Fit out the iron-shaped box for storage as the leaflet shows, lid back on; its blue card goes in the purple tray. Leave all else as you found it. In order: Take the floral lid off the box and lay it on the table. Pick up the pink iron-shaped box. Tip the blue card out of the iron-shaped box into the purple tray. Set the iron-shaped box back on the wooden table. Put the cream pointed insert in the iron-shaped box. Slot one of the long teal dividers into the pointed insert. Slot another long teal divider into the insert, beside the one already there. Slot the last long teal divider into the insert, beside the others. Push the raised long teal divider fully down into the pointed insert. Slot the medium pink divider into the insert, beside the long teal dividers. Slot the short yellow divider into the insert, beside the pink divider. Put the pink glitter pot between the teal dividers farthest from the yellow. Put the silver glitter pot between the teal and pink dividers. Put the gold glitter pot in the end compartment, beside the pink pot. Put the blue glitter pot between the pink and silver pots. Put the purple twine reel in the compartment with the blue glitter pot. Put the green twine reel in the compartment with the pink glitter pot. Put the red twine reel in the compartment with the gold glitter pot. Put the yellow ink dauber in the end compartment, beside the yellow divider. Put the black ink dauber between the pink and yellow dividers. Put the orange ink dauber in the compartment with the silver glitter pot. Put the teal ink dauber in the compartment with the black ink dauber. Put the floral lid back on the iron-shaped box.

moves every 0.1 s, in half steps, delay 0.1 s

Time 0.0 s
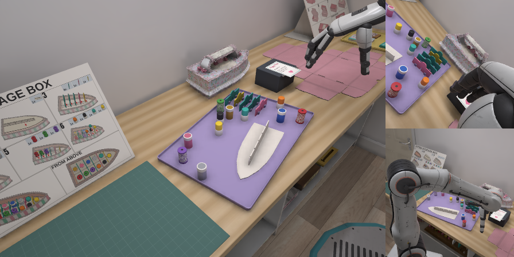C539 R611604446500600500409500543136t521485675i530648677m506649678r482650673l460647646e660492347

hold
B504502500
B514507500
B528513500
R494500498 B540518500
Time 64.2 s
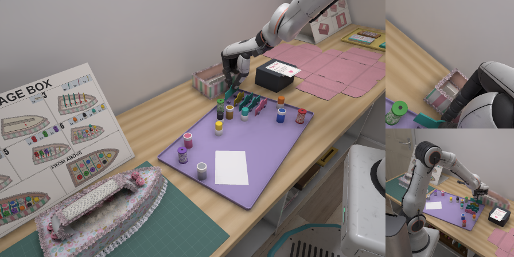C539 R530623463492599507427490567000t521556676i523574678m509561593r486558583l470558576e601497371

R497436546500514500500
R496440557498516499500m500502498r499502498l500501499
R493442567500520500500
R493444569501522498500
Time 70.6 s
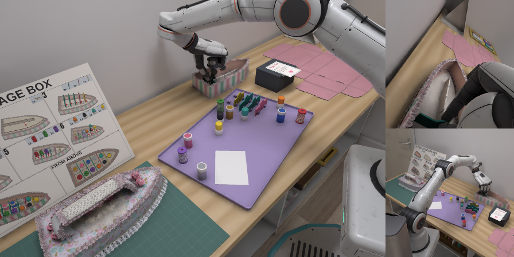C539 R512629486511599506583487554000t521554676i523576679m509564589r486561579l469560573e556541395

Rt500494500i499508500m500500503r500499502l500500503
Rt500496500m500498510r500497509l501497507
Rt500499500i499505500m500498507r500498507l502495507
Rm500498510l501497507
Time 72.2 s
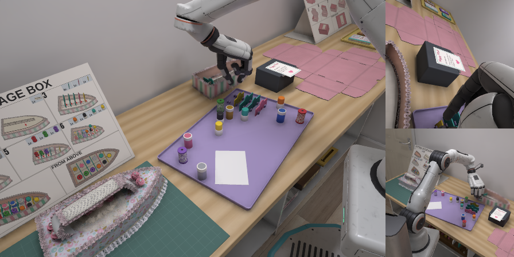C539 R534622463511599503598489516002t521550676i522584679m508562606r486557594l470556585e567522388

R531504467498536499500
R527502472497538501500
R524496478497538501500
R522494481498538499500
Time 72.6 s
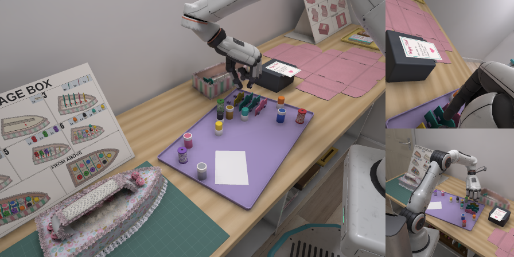C539 R540622456511599499599489488002t521550676i522584679m508562606r486557594l470556585e569521389

R519496481498536499500
R516496482497536501500
R517496485499536502500
R517498485499538502500
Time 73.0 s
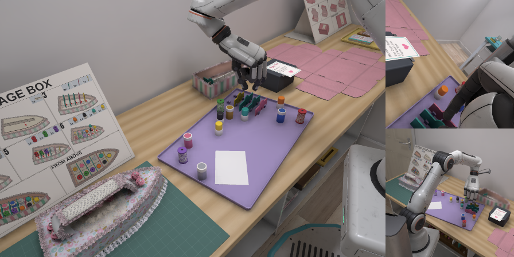C539 R544621452510599496592489461002t521550676i522584679m508562606r486557594l470556585e571522392

R516502486500536500500
R513506487500530500500
R512514489499524502500
R508522491499516502500
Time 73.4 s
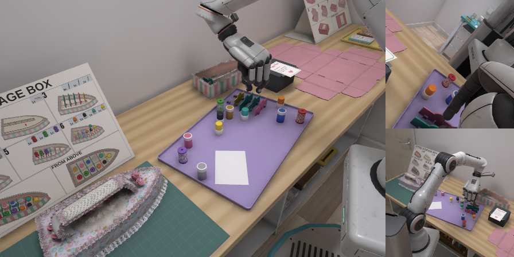C539 R547622449508599494578490439002t521550676i522584679m508562606r486557594l470556585e574523395

R505520496500508500500
R502508497500504500500
hold
hold
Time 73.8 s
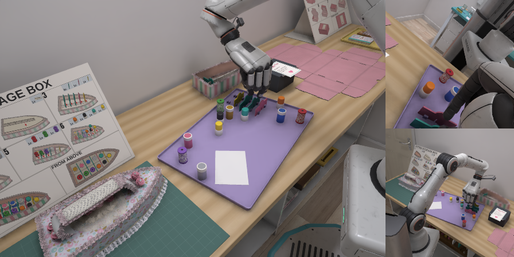C539 R548626448508599493573490432002t521550676i522584679m508562606r486557594l470556585e574524397

R502500501
R500510500
R499520497500498500500
R499522497
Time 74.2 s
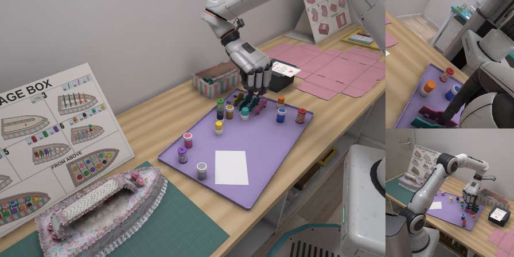C539 R548627448508599493573490432002t521550676i522584679m508562606r486557594l470556585e574524397

R499518497
R501510498
hold
hold
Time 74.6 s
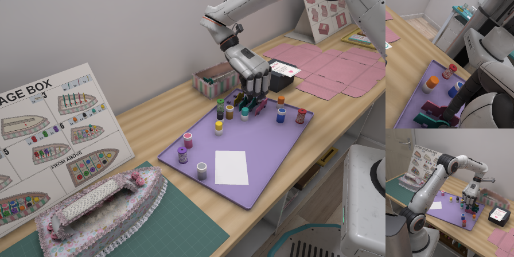C539 R548631448508599493573490433001t521551676i522584679m508562606r486557594l470556585e573526398

Rt500501501i501496500
Rt500503501i501494500
Rt500504500i501493499
Rt500506500i501493500
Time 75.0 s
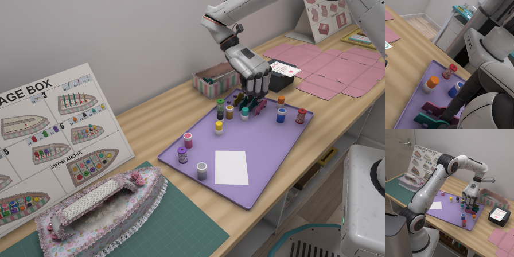C539 R548631448508599493573490433000t521552677i523580679m508562606r486557594l470556585e573526398

Rt500506500
Rt500502500i500497500
R501496498t500504498i500494497m500500499r500500499l500500499
R501480498t501508497i502490496m501500495r500500496l500500496
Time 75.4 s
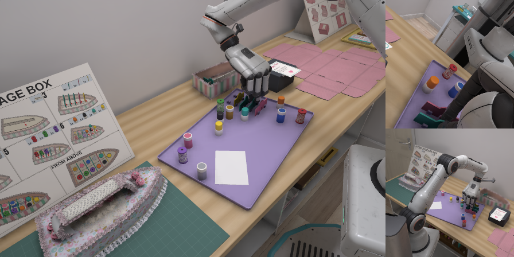C539 R548631448508599493573490433000t521555678i523576679m508562606r486557594l470556585e573526398

R500458500t501514495i502489495l501500496
R498436503500494500500t502516494i502492496m500500495r500500496l501501496
R493430510500488500500t501515495i501493497m500500495r500500496l501501496
R484444521500480500500i501494497r500500496
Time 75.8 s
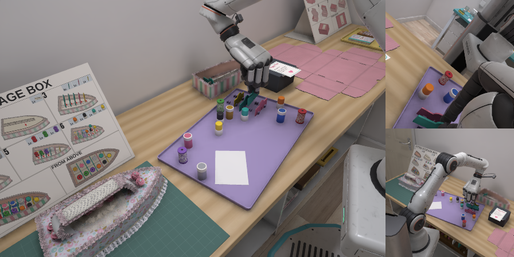C539 R547621449507600493576490435000t521553677i524571678m509562600r486557589l470556580e574523396

R477464532500470500500i501494497m500500496r500501496l500501497
R473484538499466497500t502515495i501494497m500500496r500501496l500501497
R471492541501462498500
R471496541501462498500i501494497m500500496r499501496l500501497
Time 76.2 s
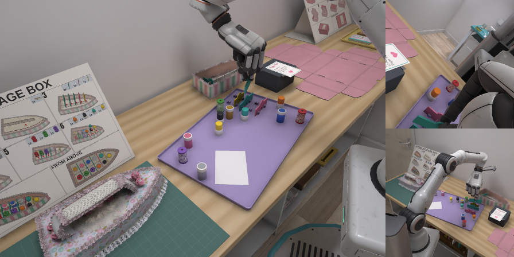C539 R542614456509599495588490453000t521553677i524571678m509562594r486557584l470558576e571525396

R472494539503462499500i501494497m500501496l500501497
R473494542503462499500
R473494542502462501500i501494497m500502498r500502499
R471494541502462501500
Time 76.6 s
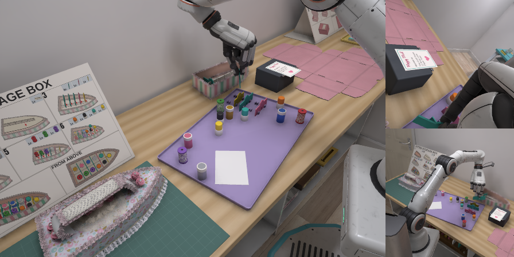C539 R536613466510599497597490480000t521553677i524571678m509563590r486558581l469559573e567530396

R471494541503462499500
R471494541503462499500i501494497r499502499
R471494541502460501500
R471494541502462501500
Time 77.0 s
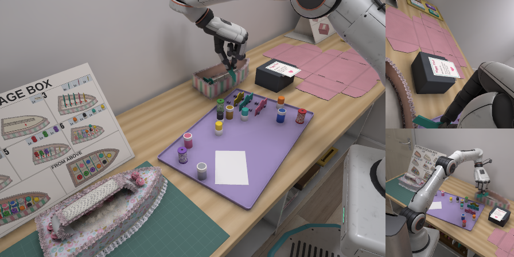C539 R530612475511599500599489508000t521553677i524571678m509564589r486560580l469559573e563533396

R471494541503462502500
R471496541503462502500
R474496540503462502500
R475500539503464502500
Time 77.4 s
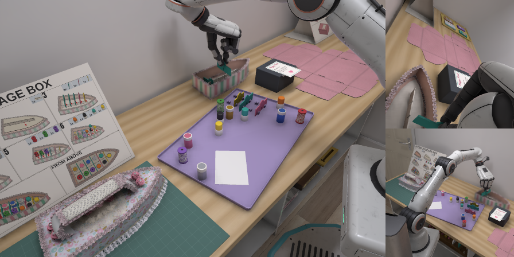C539 R524611485510599502593490536000t521553677i524571678m509564589r485561580l469559573e562534396

R475506534503468502500
R482516524502476501500
R489520514502484501500
R496514507
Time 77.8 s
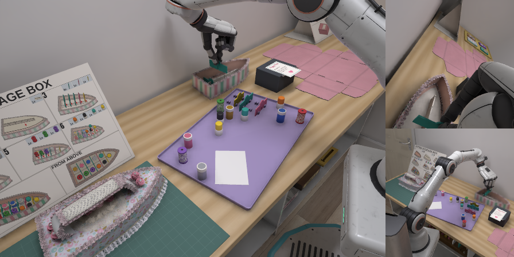C539 R519614491510599504584490554000t521553677i524571678m509564589r485561580l469559573e562535396

hold
hold
hold
R503498499498504506500
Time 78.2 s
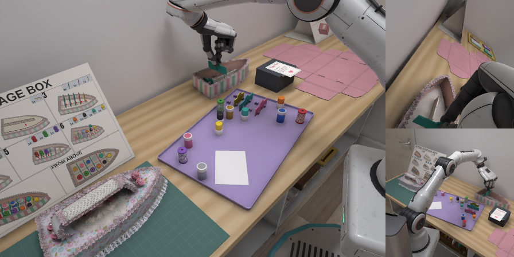C539 R519615492509599505583490555000t521553677i524571678m509564589r485561580l469559573e562534396

R504498500497510512500
R507508500t503516495i501495497
R504518498
R502528497
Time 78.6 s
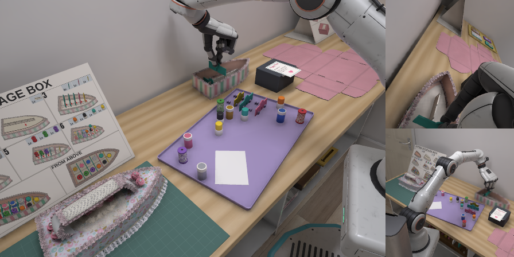C539 R519617492504600504586495552000t522553677i524571678m509564589r485561580l469559573e563534397

R502532497
R502536497
R501534498
R502532497
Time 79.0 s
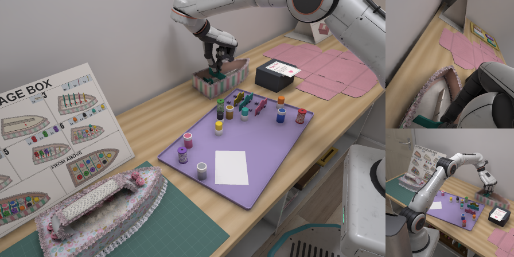C539 R519624492504600504585495552000t522553677i524571678m509564589r485561580l469559573e562536397

R501528498
R501516498
hold
hold
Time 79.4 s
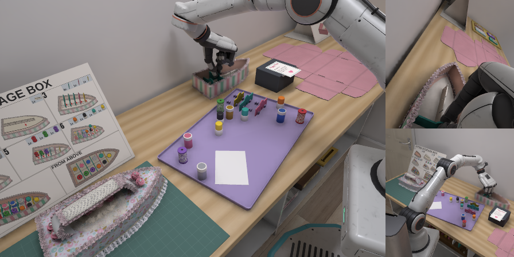C539 R519627492503600504585495552000t522553677i524572678m509564589r485561580l469559573e562537398

Rt501508498i500497499
Rt500499500i500501500
hold
Rt501499500i500502501
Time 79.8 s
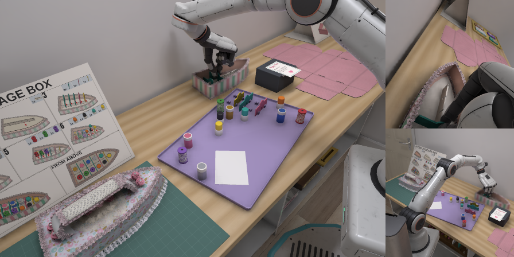C539 R519628492504600504585495552000t521551677i524571678m509564589r485561580l469559573e562537398

Rt501500499i500504501
Rt501499500i499506502
Rt500494499i497517502m500498506r500499502l500499502
Rt500494499i498513499m500497510r500497509l501497508
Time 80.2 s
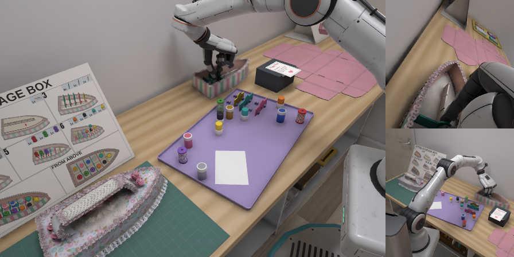C539 R519629492504600504585495552000t521549677i524572678m509564589r485561580l469559573e562537398

Rt500497500i498512500m500497511r500499507l500499506
Rt500501500i500502499m500497506r500499504l501499503
R501486498t500504500m500499504r500500503l501500502
R502468497t500505500i500498500m500500503l501500502
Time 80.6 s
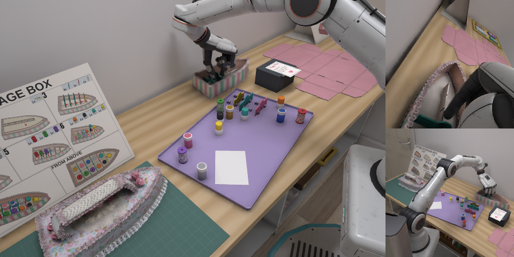C539 R519629492504600504585495552006t521545677i522585678m509560601r485559587l469557579e562537398

R510454488500508500500r500500503l500500502
R522454469500520500500m500501502r500500503l500500502
R532468454500530500500m500501502r500500503l500500502
R539482444498536499500l501500502
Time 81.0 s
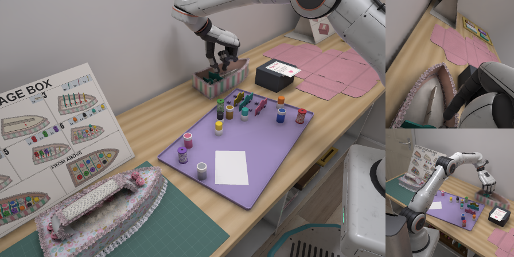C539 R522620488504600504590495543002t521549677i522584679m509561604r486558591l469557582e563533396

R543496442498538496500r500499502
R541504443498538496500l501499501
R538506446497538498500
R537506447497540498500l500499501
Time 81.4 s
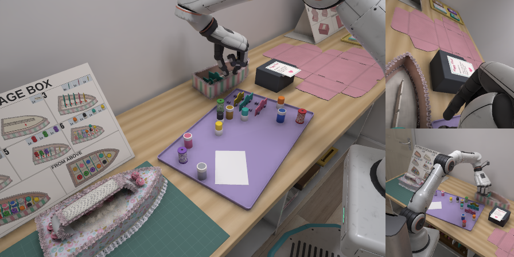C539 R531620476505600503598494517002t521549677i522584679m509561605r486557594l470556584e566528394

R532504451498540496500
R527504455496538495500
R524502459495538497500
R521502464497540498500
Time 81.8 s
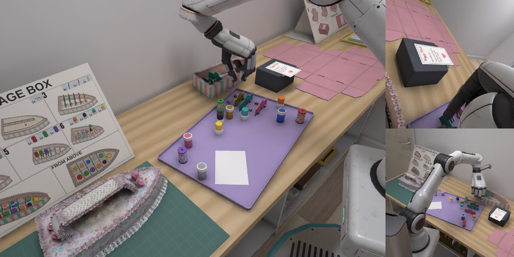C539 R537620466507600500599493488002t521549677i522584679m509561605r486557594l469555584e567527394

R517500466498540499500
R512500470497538498500
R511500472497538498500
R509502475498538499500
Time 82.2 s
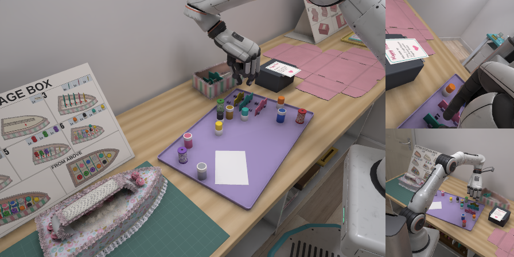C539 R540620459508600497591491460002t521549677i522584679m509561605r486557594l469555584e569528396

R511506476498536499500
R508510477496534500500
R508516481497528501500
R506524487500518500500
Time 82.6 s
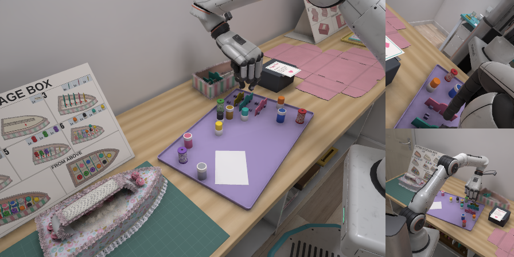C539 R541622454508600494577490437002t521549677i522584679m509561605r486557594l469555584e570529399

R504520491500510500500
hold
hold
R501498498
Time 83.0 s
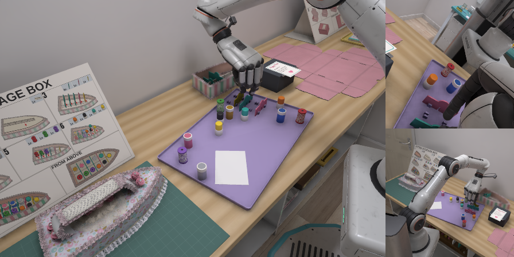C539 R542626453508599494573490432002t521549677i522584679m509561605r486557594l469555584e571530400

hold
hold
R501508498
R501520498
R501524498497498501500
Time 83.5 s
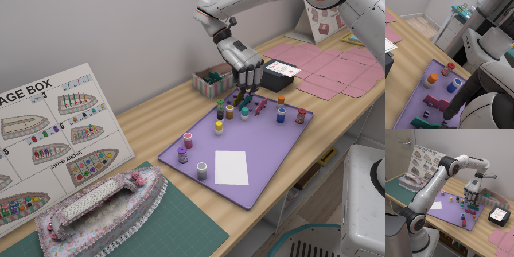C539 R542627453507600493573490432002t521549677i522584679m509561605r486557594l469555584e571530400

R501520498
R501510498
hold
hold
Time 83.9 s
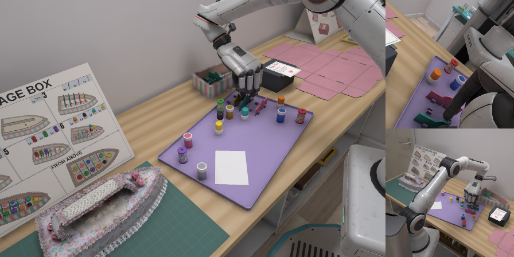C539 R542631453507599492574489433001t522550677i522584679m509561605r486557594l469555584e570533401

Rt500502500i501496500
Rt500504500i501494500
Rt500504500i501494500
Rt500504500i501493500
Rt499504500
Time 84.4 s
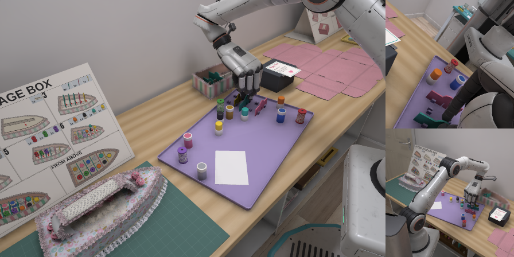C539 R542631453507599492574489433000t522554677i523579679m509561605r486557594l469555584e570532401

Rt499504500
Rt500503499i500494498l501500500
Rt501507497i501490496m500500496r500500497l501501497
Rt501512495i502486494m500499495r500500496l501501496
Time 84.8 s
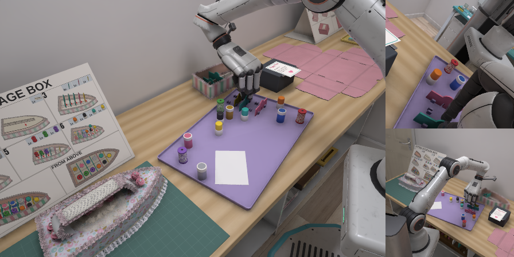C539 R542631453507599492574489433000t521555677i523576679m509561605r486557594l469555584e570532401

Ri502487495r500500496
Rm500500495r500500496l501501496
Rm500500495r500500496
R501496498r500501496l501501497
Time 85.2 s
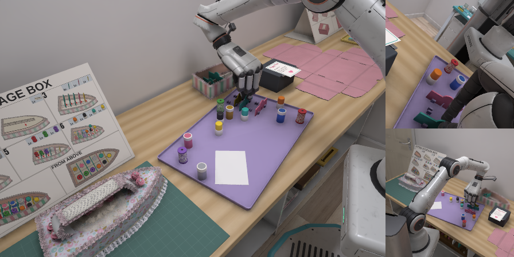C539 R542631453507599492574489433000t521556676i523575678m509561600r486557589l470557580e570532401

R501480498m500500496r500501496l500501497
R501458498m500500496r500501496l500501497
R498438503500496500500
R498430511500490500500m500501496r500501496l500501497
